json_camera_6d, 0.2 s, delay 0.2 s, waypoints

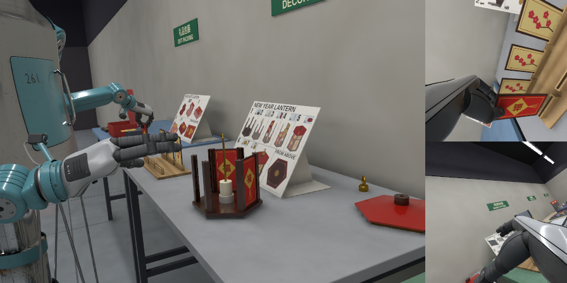R -97 19 560, 76 -5 64, 59 -33 -73, 96, tips 15 -12 123, 21 106 124, 4 106 125. L -305 -71 1525, -13 69 72, -90 22 -37, 1, tips 15 -39 124, 21 -55 125, 4 -56 125. Base. Camera 385, -7 -98 -19
{"right": {"position": [-0.097, 0.019, 0.560], "rotation": [-0.247, -0.942, 0.225, 0.595, -0.331, -0.732], "gripper": 0.096, "thumb": [0.015, -0.012, 0.123], "index": [0.021, 0.106, 0.124], "middle": [0.004, 0.106, 0.125]}, "left": {"position": [-0.305, -0.071, 1.525], "rotation": [0.415, 0.693, -0.589, -0.901, 0.222, -0.374], "gripper": 0.001, "thumb": [0.015, -0.039, 0.124], "index": [0.021, -0.055, 0.125], "middle": [0.004, -0.056, 0.125]}, "base": [0.000, 0.000, 0.000]}

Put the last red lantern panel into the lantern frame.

{"right": {"position": [-0.097, 0.019, 0.560], "rotation": [-0.248, -0.942, 0.225, 0.595, -0.331, -0.733], "gripper": 0.096, "thumb": [0.015, -0.012, 0.123], "index": [0.021, 0.106, 0.124], "middle": [0.004, 0.106, 0.125]}, "left": {"position": [-0.258, -0.102, 1.458], "rotation": [0.311, 0.689, -0.655, -0.947, 0.164, -0.277], "gripper": 0.000, "thumb": [0.015, -0.041, 0.123], "index": [0.021, -0.054, 0.125], "middle": [0.004, -0.055, 0.125]}, "base": [0.001, 0.000, 0.000]}
